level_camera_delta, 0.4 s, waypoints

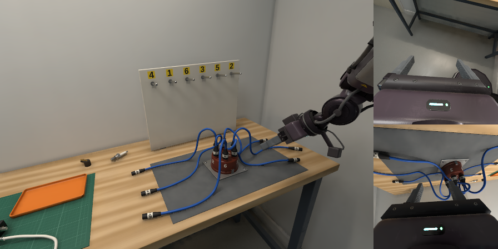R 258 308 517, -50 71 50, -80 -14 -59, 66. L -15 265 -281, -45 73 51, 79 7 61, 110. Camera 1246, -2 40 92, 100 6 0

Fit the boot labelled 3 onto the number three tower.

R540500508483509497504 L501499501500500500500
